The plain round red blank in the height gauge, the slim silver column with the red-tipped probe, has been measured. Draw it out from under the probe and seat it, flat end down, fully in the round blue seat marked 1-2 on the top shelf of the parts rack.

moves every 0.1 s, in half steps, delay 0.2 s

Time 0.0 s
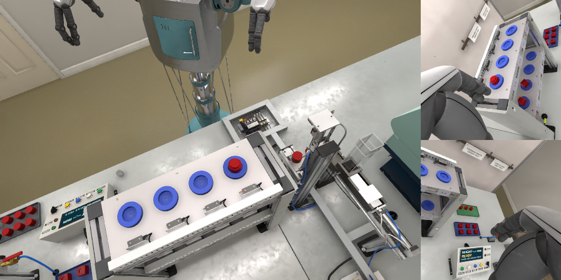C560 R405594397500600500462500407096t515488623i521606624m504606625e379582473 L519605386500600500538500593096t515512623i521394624m504394625e565598455

hold
Lm500502500
Li498500500m500519499
Li496500500m500544485
Li495500500m501554462
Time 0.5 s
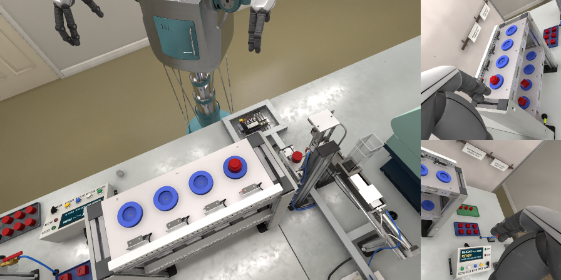C560 R405594397500600500462500407096t515488623i521606624m504606625e379582473 L519605386500600500538500593096t515512623i521394624m504400625e565598455

Lm502539457
Li498500500m502516470
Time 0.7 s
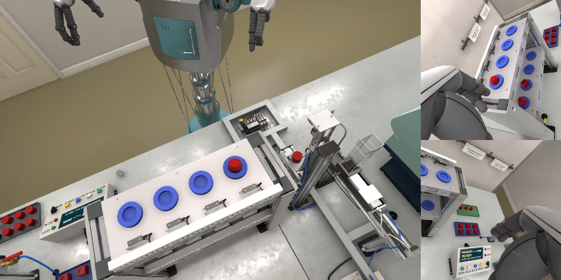C560 R405594397500600500462500407096t515488623i521606624m504606625e379582473 L519605386500600500538500593080t515512623i517394624m505440608e565598455

Lm501504488
L500500500m500501494
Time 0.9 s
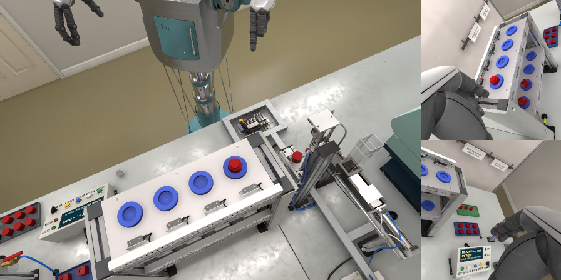C560 R405594397500600500462500407096t515488623i521606624m504606625e379582473 L519605386500600500538500593071t515512623i516396624m506456581e565598455

Li500501500m500500496
L502510496498502497500t500495501i500504501m500500497
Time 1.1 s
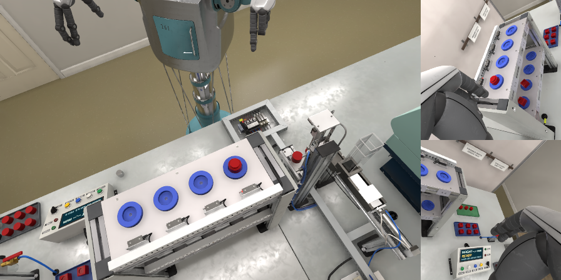C560 R405594397500600500462500407096t515488623i521606624m504606625e379582473 L519605386500600500538500593072t515512623i515395624m506456577e565598455

L505528493493506492500i500505501
L513552486487510486500t500491501i500509501
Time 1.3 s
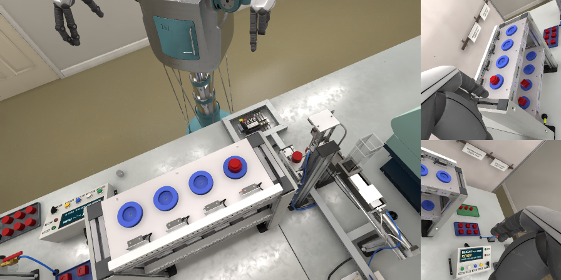C560 R405594397500600500462500407096t515488623i521606624m504606625e379582473 L519605386501600499538500592069t515511623i516397624m506456575e565598455

L519574482483514480500t500488501i500513501
L522586478480516477500t500487500i500513500
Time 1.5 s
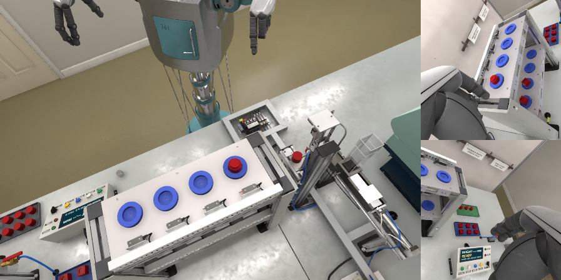C560 R405594397500600500462500407096t515488623i521606624m504606625e379582473 L520610385505600495541502591062t515506624i516402625m506456575e567603454

L523592475479518475500t500490500i500504500
L523592475479518475500t500497500i500504500
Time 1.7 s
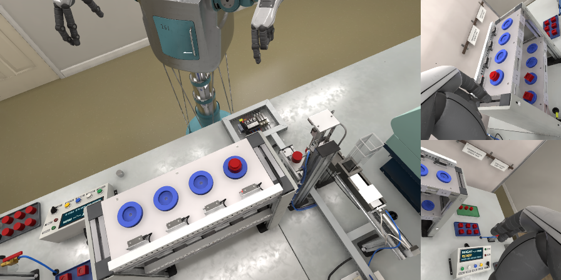C560 R405594397500600500462500407096t515488623i521606624m504606625e379582473 L523619382513598487547505588048t515497625i516411626m506456575e570612452

L520594474478518474500t500498500i500504500e488662456
L520594474478520474500t500491500i500512500m500500498e471662466
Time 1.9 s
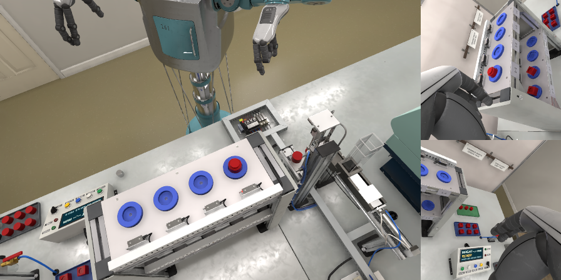C560 R405594397500600500462500407096t515488623i521606624m504606625e379582473 L526629379520595478553508584044t515493625i516412626m506456575e571627448

L523596475479518473500t500498500i500502500m500500499
L524596477479518473500i500497500
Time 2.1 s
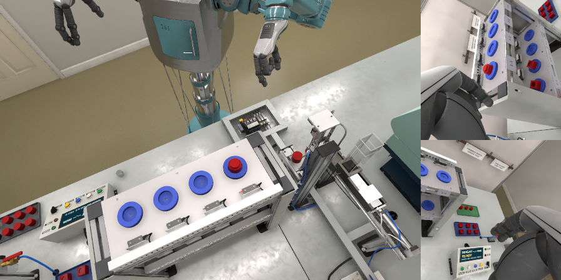C560 R405594397500600500462500407096t515488623i521606624m504606625e379582473 L528639376527591468560510579039t515491625i516418626m506456574e568645444

L525596479479518473500m500500501
L526596478478516474500
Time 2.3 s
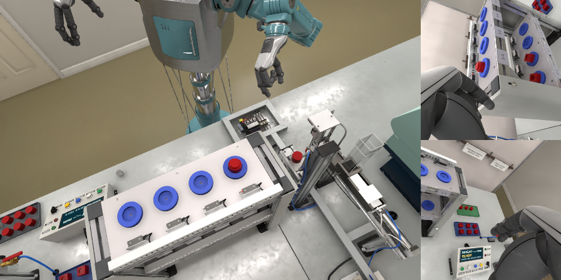C560 R405594397500600500462500407096t515488623i521606624m504606625e379582473 L530649373533585459566510574038t515490625i516418626m506456573e565660446

L525596476478516474500
L525596476478518474500
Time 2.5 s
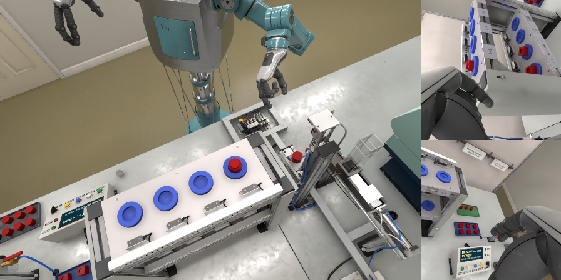C560 R405594397500600500462500407096t515488623i521606624m504606625e379582473 L533658370538578450572509569040t515491625i516415626m506456574e562671451

L525596476478518474500
L525596476478518474500
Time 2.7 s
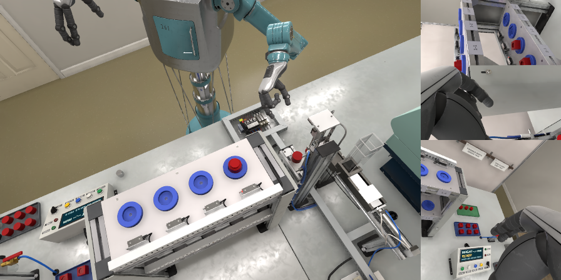C560 R405594397500600500462500407096t515488623i521606624m504606625e379582473 L536668367541570442577508564040t515491625i516415626m506456574e559679458

L525596476478518474500
L525592476481516476500
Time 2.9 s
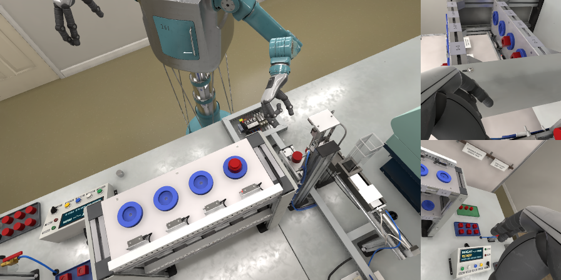C560 R405594397500600500462500407096t515488623i521606624m504606625e379582473 L539678364543561434581505558040t515491625i516415626m506456574e557685466

L524586477485512483500
L518574480489508490500
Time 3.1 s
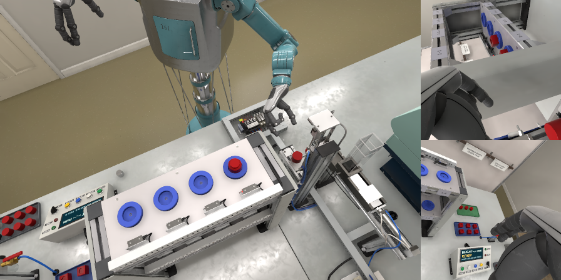C560 R405594397500600500462500407096t515488623i521606624m504606625e379582473 L542688361544552427585502553040t515491625i516415626m506456574e556687472

L515558482
L511538487
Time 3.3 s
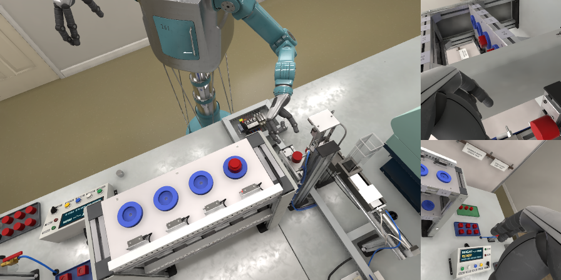C560 R405594397500600500462500407096t515488623i521606624m504606625e379582473 L544696359544547424587500550040t515491625i516415626m506456574e555688474

L507522491
L503512498
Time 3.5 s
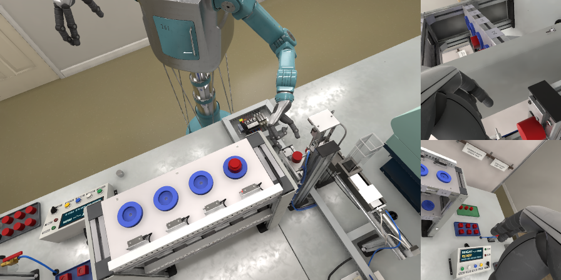C560 R405594397500600500462500407096t515488623i521606624m504606625e379582473 L545700357544547423587500550040t515491625i516415626m506456574e555688474

L500504500
hold
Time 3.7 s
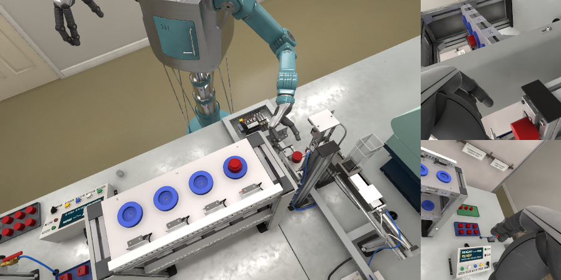C560 R405594397500600500462500407096t515488623i521606624m504606625e379582473 L546702357544547423587500550040t515491625i516415626m506456574e555688474

hold
L502500499
L505506493t500497500i500502500
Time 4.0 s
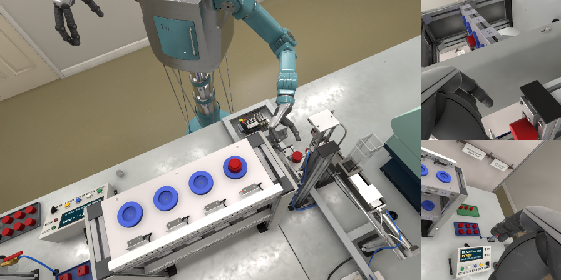C560 R405594397500600500462500407096t515488623i521606624m504606625e379582473 L545702357544547423587500550040t515491625i516415626m506456574e555688474

L510514482t500492500i500507500m500500498
L516520472t500496500i500504500m500500501
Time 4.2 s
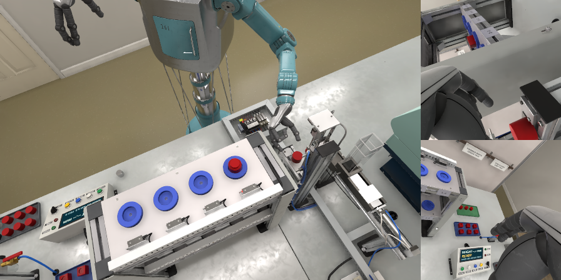C560 R405594397500600500462500407096t515488623i521606624m504606625e379582473 L546702356544547423587500550040t515491625i516416626m506456574e555688474

L521524465t500493499i500507499m500500499
L520522467t500500499i500501500m500500501
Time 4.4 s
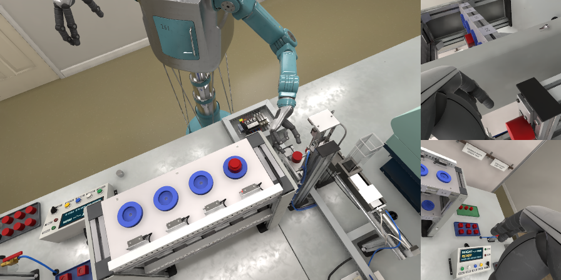C560 R405594397500600500462500407096t515488623i521606624m504606625e379582473 L547704354544547423587500550033t515486625i516420626m506456574e556687471

L517516474t500498500i500504500e500494477
L510510482t500501500i500499500e499496482
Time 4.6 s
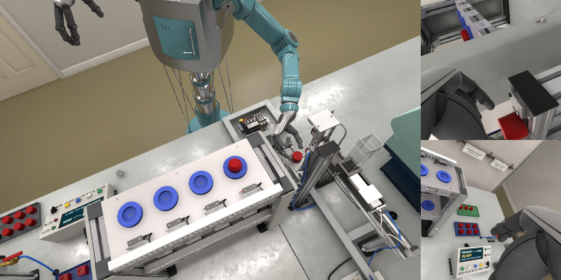C560 R405594397500600500462500407096t515488623i521606624m504606625e379582473 L550707350544547423587500550029t515484624i516423625m506456574e557686468

L507504489
L504502495
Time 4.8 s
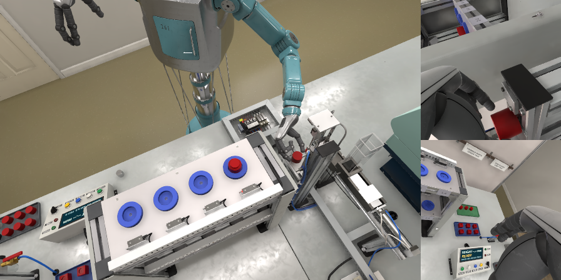C560 R405594397500600500462500407096t515488623i521606624m504606625e379582473 L551708348544547423587500550029t515484624i516423625m506456574e557685466

hold
hold
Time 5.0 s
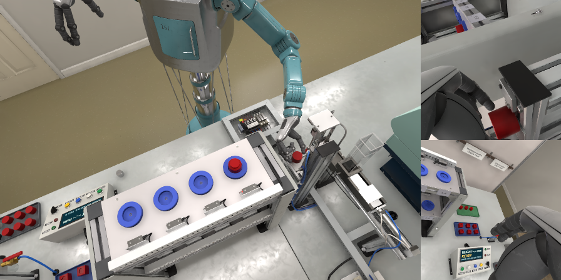C560 R405594397500600500462500407096t515488623i521606624m504606625e379582473 L552708347544547423587500550030t515484624i516422625m506456574e557685466

Lt500497500i500502500
Lt500492500i500508500
Lt500498500i500502500
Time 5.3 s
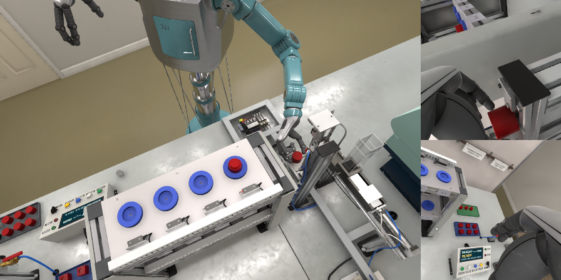C560 R405594397500600500462500407096t515488623i521606624m504606625e379582473 L552708347544547423587500550030t515484624i516422625m506456574e557685466

Lt501490499i501510499m500500498
Lt500498500i500503500m500500499
